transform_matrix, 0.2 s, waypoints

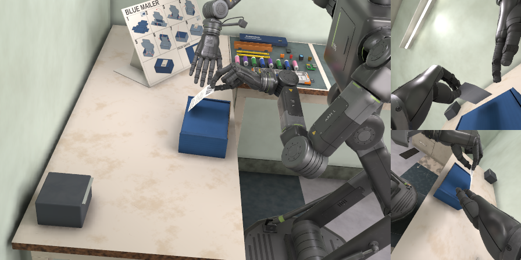R 429 -204 938, -2 -7 -100, 18 98 -7, 30, tips 55 104 74, 27 143 96, 4 153 102, -18 145 98, -40 124 84. L 423 -10 995, 83 17 -53, -55 5 -84, 0, tips 15 -41 124, 24 -52 125, 7 -53 125, -10 -43 55, -22 -42 51. Base. Camera 550 1309 1694, -5 -83 -55, -100 0 9
right matrix: -0.984 0.179 -0.016 0.429 0.180 0.981 -0.072 -0.204 0.003 -0.074 -0.997 0.938; gripper: 0.030; thumb: 0.055 0.104 0.074; index: 0.027 0.143 0.096; middle: 0.004 0.153 0.102; ring: -0.018 0.145 0.098; little: -0.040 0.124 0.084
left matrix: 0.113 -0.548 0.829 0.423 -0.985 0.048 0.167 -0.010 -0.131 -0.835 -0.534 0.995; gripper: 0.000; thumb: 0.015 -0.041 0.124; index: 0.024 -0.052 0.125; middle: 0.007 -0.053 0.125; ring: -0.010 -0.043 0.055; little: -0.022 -0.042 0.051
base: 0.000 0.000 0.000

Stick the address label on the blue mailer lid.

right matrix: -0.984 0.179 -0.017 0.429 0.180 0.981 -0.072 -0.205 0.003 -0.074 -0.997 0.938; gripper: 0.029; index: 0.027 0.144 0.097; ring: -0.018 0.145 0.097
left matrix: 0.140 -0.542 0.829 0.421 -0.981 0.035 0.189 -0.010 -0.132 -0.840 -0.527 0.980; thumb: 0.016 -0.051 0.121; index: 0.023 -0.047 0.123; middle: 0.006 -0.049 0.124; little: -0.021 -0.041 0.051
